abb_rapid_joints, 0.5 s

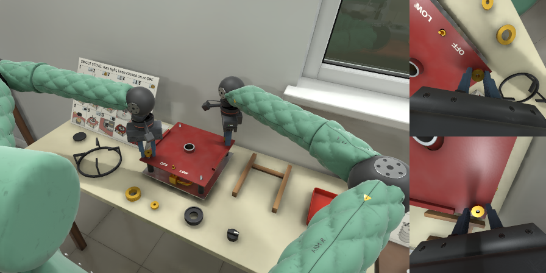R joints 101 14 -97 90 -80 86 -56, 767 141 102, 0 0 -100, 75 66 0, 36. L joints 120 69 -112 138 100 -86 115, 516 298 108, 0 0 -100, -76 65 0, 27. Torso joints 459. Base. Camera 121 -279 731, 60 49 -63, 64 -76 2
T_ROB_R: MoveAbsJ [100.7,13.8,-96.5,89.9,-79.9,85.8,-56.1], vmax, fine, tool0;
T_ROB_R: g_MoveTo 36.4;
T_ROB_L: MoveAbsJ [119.7,69.1,-112.4,137.8,100.5,-86.2,115.4], vmax, fine, tool0;
T_ROB_L: g_MoveTo 26.5;
Set_torso [459.3];
Set_base [0.0,0.0,0.0];

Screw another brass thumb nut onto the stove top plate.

T_ROB_L: MoveAbsJ [119.0,69.3,-112.6,138.0,99.6,-85.8,115.5], vmax, fine, tool0;
T_ROB_L: g_MoveTo 22.7;
